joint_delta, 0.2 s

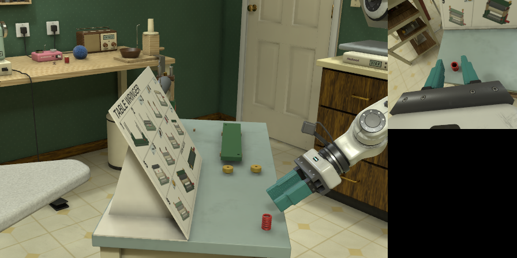R joints -140 89 124 98 -40 -2 136, 394 533 71, 61 54 -58, 67 -74 0, 38. Torso joints 449. Base. Camera 76 1376 517, 50 -80 -32, -84 -53 2

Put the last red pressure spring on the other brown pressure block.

R517478502473511501498500 B500500500
